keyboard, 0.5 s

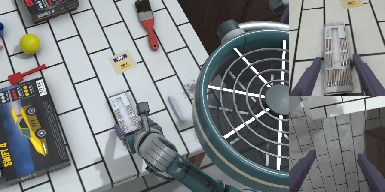R 360 833 588, -2 100 0, -13 0 99, 80. L 9 1032 470, -26 74 63, 92 0 38, 60. Camera 1058, 4 88 47, 100 -4 0

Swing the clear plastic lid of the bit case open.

L> x15
